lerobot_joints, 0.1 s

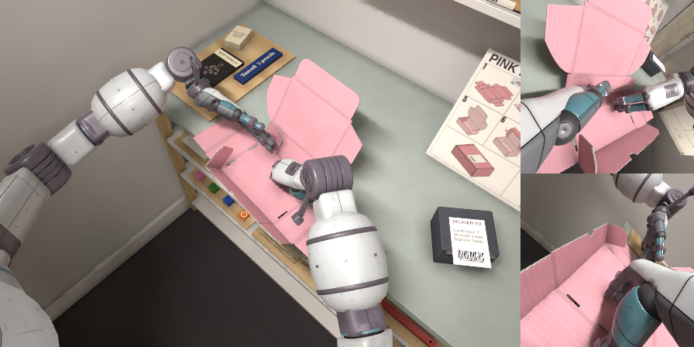R joints 88 17 -54 91 65 -74 -38, 768 121 826, 25 -2 -97, -1 100 -2, 80, tips 21 8 153, 30 108 154, 6 108 154. L joints 76 50 -30 79 111 -92 24, 712 311 891, -63 -67 -39, -76 44 48, 35, tips 72 -128 92, 38 -177 120, 7 -189 126. Torso joints 353. Base. Camera 339 -284 1780, 35 45 -82, 72 -69 -7
{"right_j1.pos": 87.7, "right_j2.pos": 17.0, "right_j3.pos": -53.7, "right_j4.pos": 91.2, "right_j5.pos": 64.6, "right_j6.pos": -74.4, "right_j7.pos": -38.4, "right_grip.pos": 67, "right_thumb_x.pos": 21.5, "right_thumb_y.pos": 7.7, "right_thumb_z.pos": 153.2, "right_index_x.pos": 29.9, "right_index_y.pos": 108.3, "right_index_z.pos": 154.2, "right_middle_x.pos": 5.8, "right_middle_y.pos": 108.2, "right_middle_z.pos": 154.2, "left_j1.pos": 75.6, "left_j2.pos": 50.3, "left_j3.pos": -30.4, "left_j4.pos": 79.0, "left_j5.pos": 110.6, "left_j6.pos": -92.0, "left_j7.pos": 24.1, "left_grip.pos": 29, "left_thumb_x.pos": 71.9, "left_thumb_y.pos": -128.0, "left_thumb_z.pos": 91.7, "left_index_x.pos": 37.7, "left_index_y.pos": -177.3, "left_index_z.pos": 119.6, "left_middle_x.pos": 6.8, "left_middle_y.pos": -189.3, "left_middle_z.pos": 126.1, "t1.pos": 353.4, "forward.pos": 0.0, "left.pos": 0.0, "turn_left.pos": 0.0}

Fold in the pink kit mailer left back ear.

{"right_j1.pos": 88.0, "right_j2.pos": 16.8, "right_j3.pos": -54.6, "right_j4.pos": 90.7, "right_j5.pos": 63.5, "right_j6.pos": -75.0, "right_j7.pos": -38.1, "right_grip.pos": 66, "right_thumb_x.pos": 21.5, "right_thumb_y.pos": 7.5, "right_thumb_z.pos": 153.2, "right_index_x.pos": 30.6, "right_index_y.pos": 104.9, "right_index_z.pos": 155.1, "right_middle_x.pos": 5.7, "right_middle_y.pos": 108.3, "right_middle_z.pos": 154.2, "left_j1.pos": 73.3, "left_j2.pos": 52.9, "left_j3.pos": -29.0, "left_j4.pos": 80.0, "left_j5.pos": 114.9, "left_j6.pos": -91.7, "left_j7.pos": 24.2, "left_grip.pos": 29, "left_thumb_x.pos": 71.9, "left_thumb_y.pos": -128.0, "left_thumb_z.pos": 91.7, "left_index_x.pos": 38.0, "left_index_y.pos": -176.7, "left_index_z.pos": 120.1, "left_middle_x.pos": 5.8, "left_middle_y.pos": -189.3, "left_middle_z.pos": 125.1, "t1.pos": 353.3, "forward.pos": 0.1, "left.pos": 0.0, "turn_left.pos": 0.0}
